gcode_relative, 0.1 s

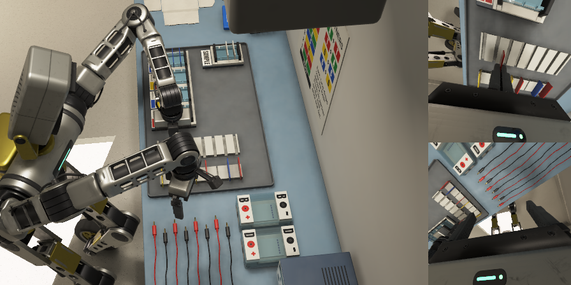R 490 -44 332, 0 0 -100, 0 -100 0, 110. L 339 258 105, 0 -1 -100, 92 38 0, 2. Base. Camera 748 -671 1559, -16 54 -83, 96 29 0

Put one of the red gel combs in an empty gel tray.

T2 G91 G1 X-5.3 Y22.6 Z-0.1 A0.0 B0.0 C0.0 S0.0
